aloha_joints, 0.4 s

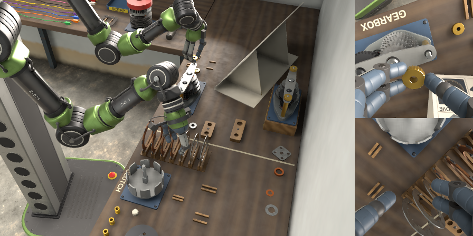R joints -8 14 117 -36 -106 -135, 532 -219 980, 0 0 -100, -58 81 0, 42, tips 0 -30 146, 12 29 146, -12 29 146. L joints -6 19 111 -33 -105 -136, 562 227 983, -2 -3 -100, 59 81 -4, 19, tips 0 20 144, 12 -16 146, -12 -16 146. Torso joints 624. Base. Camera 609 -948 1863, -7 69 -72, 100 9 -1
[-0.098, 0.325, 1.931, -0.575, -1.832, -2.377, 0.15, 0.000, 0.020, 0.144, 0.012, -0.016, 0.146, -0.012, -0.016, 0.146, -0.144, 0.245, 2.034, -0.633, -1.849, -2.362, 0.33, 0.000, -0.030, 0.146, 0.012, 0.029, 0.146, -0.012, 0.029, 0.146, 0.624, 0.000, 0.000, 0.000]

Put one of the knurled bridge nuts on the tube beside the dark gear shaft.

[-0.319, 0.299, 1.967, -0.564, -1.840, -2.391, 0.03, 0.000, 0.008, 0.140, 0.012, -0.007, 0.143, -0.012, -0.007, 0.143, -0.143, 0.244, 2.034, -0.633, -1.849, -2.362, 0.33, 0.000, -0.030, 0.146, 0.012, 0.029, 0.146, -0.012, 0.030, 0.146, 0.624, 0.000, 0.000, 0.000]
